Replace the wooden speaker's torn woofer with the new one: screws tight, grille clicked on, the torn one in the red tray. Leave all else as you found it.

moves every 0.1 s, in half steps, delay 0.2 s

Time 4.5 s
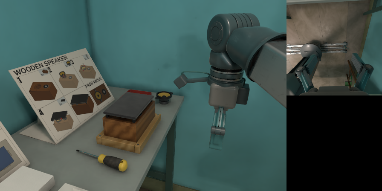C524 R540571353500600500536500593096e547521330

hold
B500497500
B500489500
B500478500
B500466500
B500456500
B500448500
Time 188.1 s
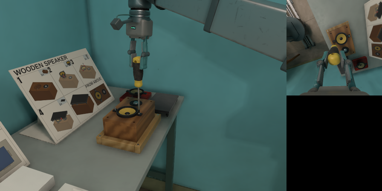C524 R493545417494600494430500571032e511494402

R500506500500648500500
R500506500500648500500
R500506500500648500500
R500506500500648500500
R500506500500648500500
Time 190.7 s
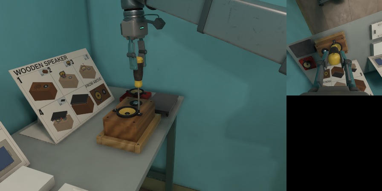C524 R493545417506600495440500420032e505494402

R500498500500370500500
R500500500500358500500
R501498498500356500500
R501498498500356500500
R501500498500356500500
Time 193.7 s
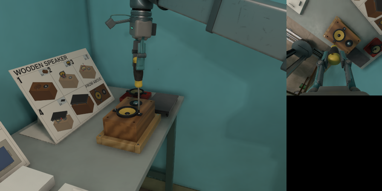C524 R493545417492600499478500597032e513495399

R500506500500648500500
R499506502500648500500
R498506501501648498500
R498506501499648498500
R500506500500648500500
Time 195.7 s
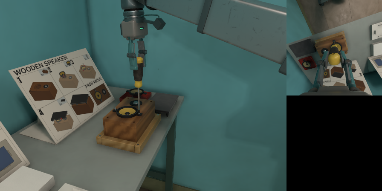C524 R493545417506600495441500420032e505495402

R499492502498486499500
R500492500500446500500
R501494498500400500500
R501498498500370500500
R498500499500360500500
R500500500500358500500
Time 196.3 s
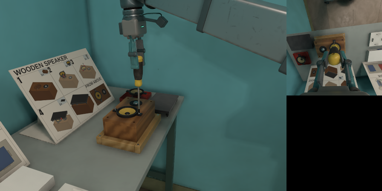C524 R493544417507600496457500410032e505494401

R501498498500356500500
R501498498500356500500
R501500498500356500500
R500500500500356500500
R500500500500356500500
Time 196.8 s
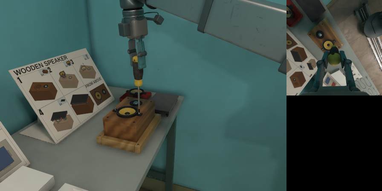C524 R493544417507600505559500419032e506494396

R500500500500356500500
R500500500500356500500
R500500500500356500500
R502498501500356500500
R502498501500356500500
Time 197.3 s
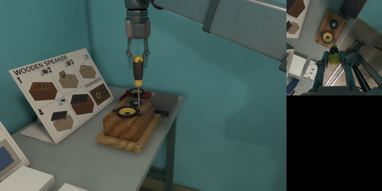C524 R493544416498600508596500528032e510494394

R502500501500354500500
R500500500500354500500
R500500500500356500500
R499500502500356500500
R499500502500356500500
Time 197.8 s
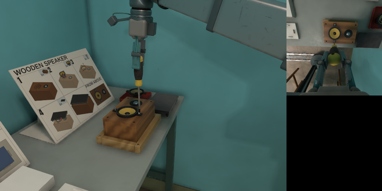C524 R493544417492600501517500598032e513494397

R499502502500356500500
R500504500500364500500
R500508500500406500500
R500510500500460500500
R502508501500534500500
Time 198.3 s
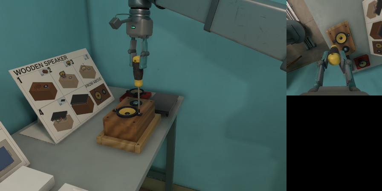C524 R493545417495600494420500561032e511494402

R502508501500592500500
R500506500500628500500
R501506498500642500500
R500506500500646500500
R500506500500646500500
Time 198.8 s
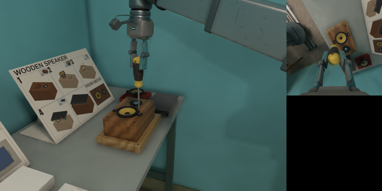C524 R493545417493600495437500578032e512495401

R500506500500646500500
R498506499501646498500
R498506499501646498500
R500506500500646500500
R500506500500646500500
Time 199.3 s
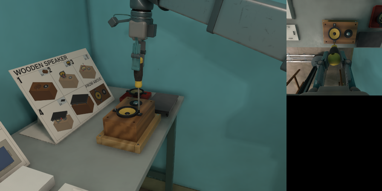C524 R493545416492600504541500591032e513495396

R499506502500646500500
R499506502498646499500
R499506502500646500500
R500506500500646500500
R500506500501646498500
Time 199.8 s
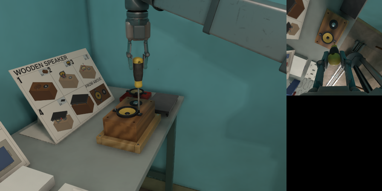C524 R493545417500600508600500504032e509495394

R500506500501646498500
R500506500500646500500
R500506500500646500500
R500506500498646499500
R499506502498646499500
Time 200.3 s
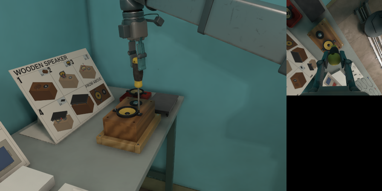C524 R493545417507600504548500412032e505495397

R500506500500638500500
R500506500500598500500
R500506500500554500500
hold
hold
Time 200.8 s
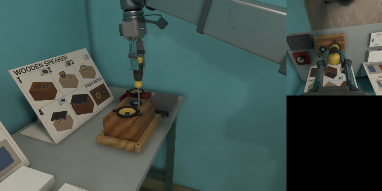C524 R493545417507600496458500409032e505495401

hold
R500502500500498500500
R500498500500492500500
R500486500500490500500
R500476500
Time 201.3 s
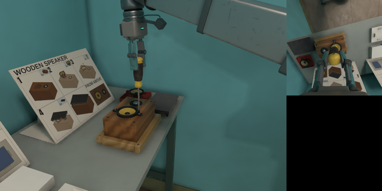C524 R493545417507600496447500415032e505495401

R500478500
hold
hold
R500498500
hold
hold
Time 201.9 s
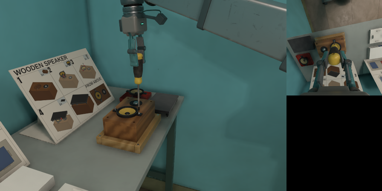C524 R493542417507600496451500413032e505492401

hold
R500488500
R498478499498492499500
R493478502496454501500
R488486505493410504500
R483494507492378506500
R481496507491368508500
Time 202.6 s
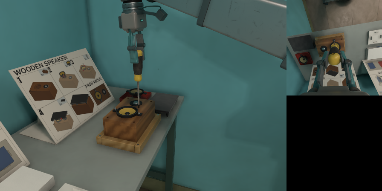C524 R492539417507600495458499409032e504489402

R481496507489364507500
R481496507489364507500
R481496507489364507500
R481496507491364508500
R481496507491364508500
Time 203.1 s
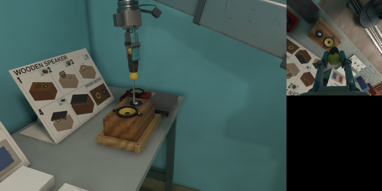C524 R489538418507600495543493410032e501488404

R483496507491364508500
R483496507491364508500
R481496507491364508500
R481496507491364508500
R481496507491364508500
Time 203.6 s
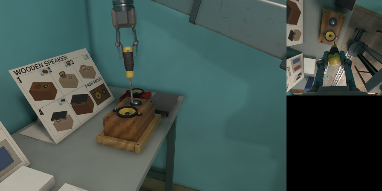C524 R485538420506600495600494504032e497487405

R481496507491364508500
R481496507491364510500
R484496505493364510500
R484496505493364510500
R486496506493364508500
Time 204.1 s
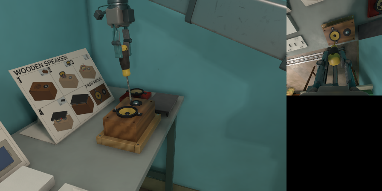C524 R480537422506600494547503588032e494487407

R486496506493364508500
R486498506493364508500
R486498506493364510500
R486498506493364510500
R488498505493364510500
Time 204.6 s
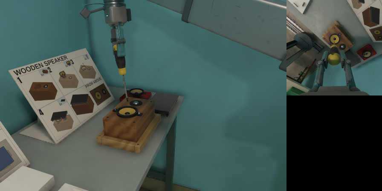C524 R477536423505600494456508589032e491486409

R488498505495364509500
R488498505495366509500
R481500507495378509500
R476506509495396509500
R479516508496434505500
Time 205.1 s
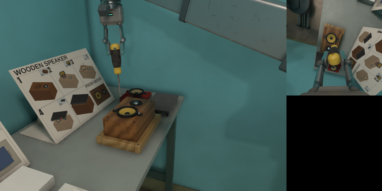C524 R474536424504600493400504506032e488486411

R488526505499468502500
R496526501
R500522500500498500500
hold
hold
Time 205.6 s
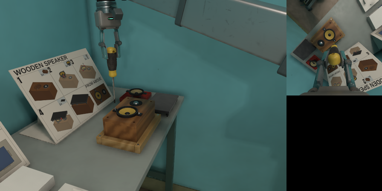C524 R470539425504600493414500450032e485489412

R500500500
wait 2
R501508498500498500500
R501516498500496500500
R501522498
R500520500500506500500
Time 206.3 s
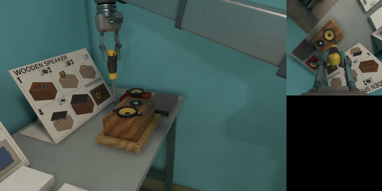C524 R470541425504600493414500449032e485490412

R500514500500546500500
R500508500500590500500
R500508500500622500500
R500506500500634500500
R500506500500636500500
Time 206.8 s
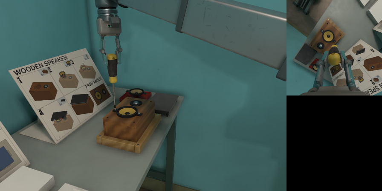C524 R471544425503600493408500462032e486493412

R500506500500636500500
R500506500500636500500
R500506500500636500500
R500506500501638498500
R500506500501638498500
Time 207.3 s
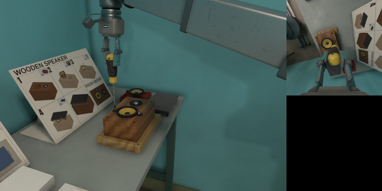C524 R470545425494600494425499566032e490493411

R502506501500638500500
R502506501498636499500
R501506502498636499500
R500506500499636498500
R500506500499638498500
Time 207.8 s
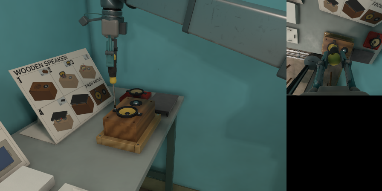C524 R471545425492600502520499598032e492494406

R500506500499638498500
R500506500498636499500
R500506500498636499500
R500506500498636499500
R500506500498638499500
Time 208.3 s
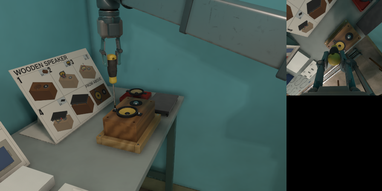C524 R470545425497600508595500532032e489494404

R500506500498638499500
R500506500498636499500
R500506500498636499500
R500506500500636500500
R501506498500638500500
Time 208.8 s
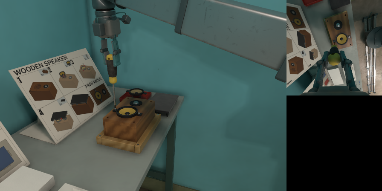C524 R470545425505600507582500442032e485494405

R502506499500638500500
R502506501498638499500
R500506500498628499500
R500506500498590499500
R500506500500546500500
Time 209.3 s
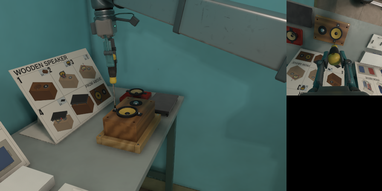C524 R470545425507600499481500402032e483493409

hold
hold
hold
R498498499498498499500
R498492499498486499500
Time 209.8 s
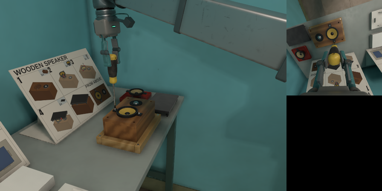C524 R471545425506600496444500417032e484493411

R500492500500446500500
R501494498500400500500
R500498500500370500500
R500500500500360500500
R500498500500356500500
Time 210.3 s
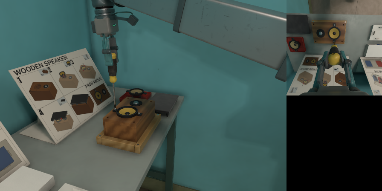C524 R470544425508600498480500402032e484493410

R502498501500356500500
R500498500500356500500
R500500500500356500500
R500500500500356500500
R500500500500356500500
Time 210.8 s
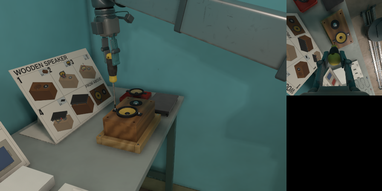C524 R470544425505600506578500438032e485493405

R500500500500356500500
R500500500500354500500
R502498499500354500500
R502498501500356500500
R500498500500356500500
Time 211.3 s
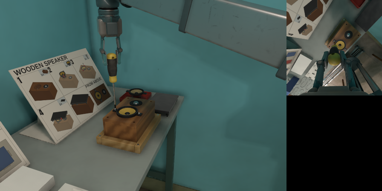C524 R470544425497600507590500543032e489493404

R498500499500356500500
R500500500500356500500
R500500500500356500500
R502500501500356500500
R500500500500354500500
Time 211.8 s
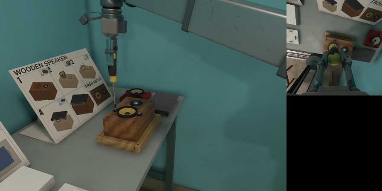C524 R470544425492600501513500599032e492493407

R500502500500354500500
R500504500500364500500
R500508500500406500500
R500510500500460500500
R500508500500534500500
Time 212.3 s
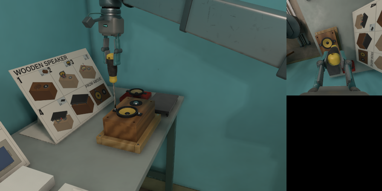C524 R471544425496600493413500549032e490493411

R500508500500594500500
R500508500500630500500
R500506500500644500500
R500506500500646500500
R500506500500648500500
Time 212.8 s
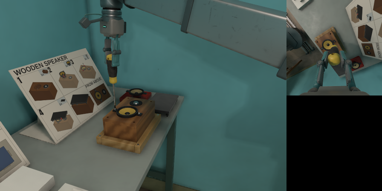C524 R471545425493600496442499582032e491494410

R500506500500648500500
R500506500500648500500
R499506502498648499500
R499506502498648499500
R500506500499648498500
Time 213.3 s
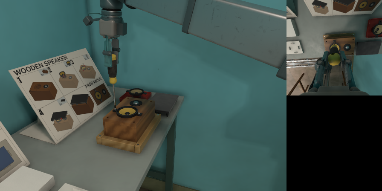C524 R470545425493600505548499587032e492494405

R500506500501646498500
R500506500501646498500
R502506501498648499500
R502506501498648499500
R500506500498648499500
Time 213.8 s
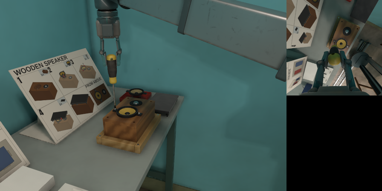C524 R470545425500600508600500506032e488494403

R500506500499648498500
R500506500498648499500
R501506498500648500500
R501506498500648500500
R500506500498648499500
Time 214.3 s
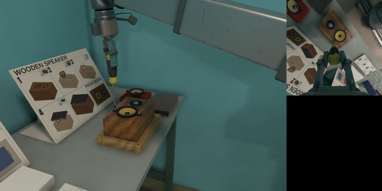C524 R470545425507600503539500408032e484494406

R499506502498638499500
R500506500498598499500
hold
hold
hold
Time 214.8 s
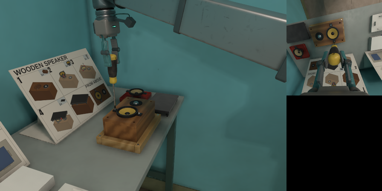C524 R470545425506600495447500415032e484494411

hold
R500498500500498500500
R500494500500486500500
R500492500500446500500
R500494500500400500500
R498496499500370500500
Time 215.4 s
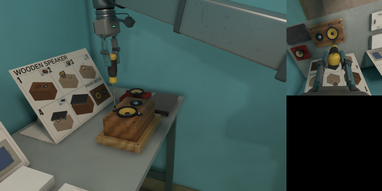C524 R471544425507600496449500414032e484493411

R498498499500358500500
R500498500500356500500
R502500499500356500500
R500500500500356500500
R500500500500356500500
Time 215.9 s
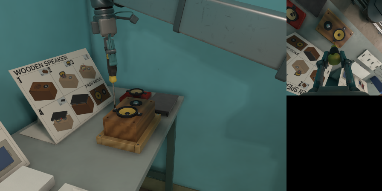C524 R470544425507600503545500411032e484493407

R500500500500356500500
R500500500500356500500
R500500500500356500500
R500498500500356500500
R502498501500356500500
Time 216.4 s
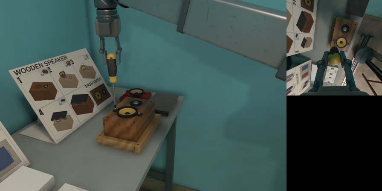C524 R470544425500600508600500500032e487493404

R500498500502356501500
R500500500502356501500
R501500498500356500500
R500500500500356500500
R500500500500356500500
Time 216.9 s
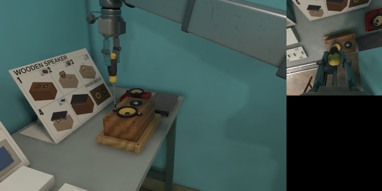C524 R470544425493600504544499590032e491493405

R500500500500356500500
R500500500500356500500
R500502500500356500500
R502504501500364500500
R500508500500404500500
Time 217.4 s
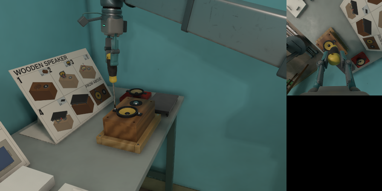C524 R470544425493600495439500580032e491493410

R500510500500460500500
R500508500500534500500
R500508500500594500500
R500508500500630500500
R500506500500644500500
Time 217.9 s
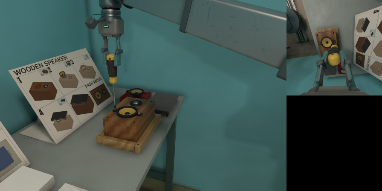C524 R471545425495600493415499552032e490494412

R500506500500648500500
R500506500500648500500
R500506500501648498500
R499506502501648498500
R499506502498648499500
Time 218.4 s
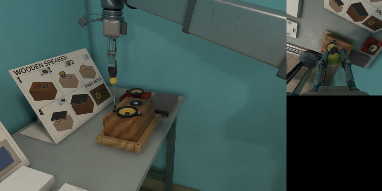C524 R471545425491600500495499600032e492494407

R499506502500648500500
R500506500501648498500
R500506500501646498500
R500506500500646500500
R502506501500648500500
